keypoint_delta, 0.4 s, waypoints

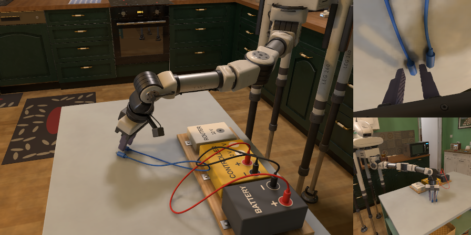R -154 519 760, -36 91 19, -45 0 -89, 26. Base. Camera 544, 0 49 87, 100 0 0

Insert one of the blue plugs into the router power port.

R500510499 B500500500
